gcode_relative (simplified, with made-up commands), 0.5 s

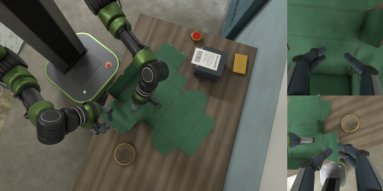R 561 -158 160, 34 11 -93, 4 -99 -10, 13, tips 0 -16 146, 12 14 147, -12 15 146. L 598 2 44, 0 0 -100, 0 -100 0, 45, tips 0 32 146, 12 -30 147, -12 -31 147. Base. Camera 710 -117 929, -14 15 -98, 78 63 -1

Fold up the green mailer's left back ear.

T1 G91 G1 X55.1 Y45.2 Z-11.2 A-1.1 B6.4 C-0.6 S28.9
T1 M100 (thumb) 0.0 -7.3 0.8
T1 M100 (index) 0.0 8.7 0.3
T1 M100 (middle) 0.0 8.4 0.0
T2 G91 G1 X-0.1 Y71.4 Z18.8 A0.0 B0.0 C0.0 S19.7
T2 M100 (thumb) 0.0 -14.4 0.0
T2 M100 (index) 0.0 14.4 0.0
T2 M100 (middle) 0.0 13.1 -0.1
